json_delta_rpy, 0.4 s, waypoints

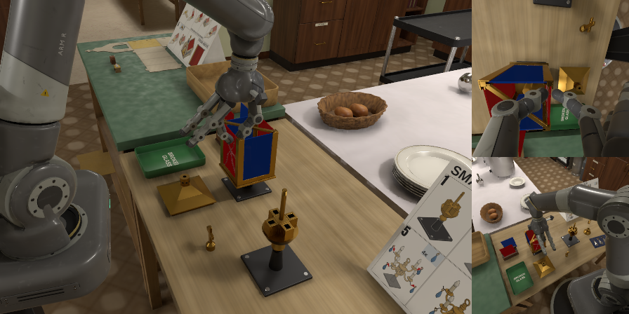R 475 225 958, -10 -2 -99, -98 -16 11, 5, tips 0 -16 176, 30 125 157, 0 13 178, -30 121 160. Camera 248 -574 1456, 23 79 -56, 96 -26 2

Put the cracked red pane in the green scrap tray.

{"arm": {"grip": 0.00, "thumb": {"thumb_x": 0.0, "thumb_y": 11.6, "thumb_z": -4.2}, "index": {"index_x": 0.0, "index_y": -1.5, "index_z": 1.6}, "middle": {"middle_x": 0.0, "middle_y": -18.6, "middle_z": -8.1}, "ring": {"ring_x": 0.0, "ring_y": 1.5, "ring_z": -2.0}}}
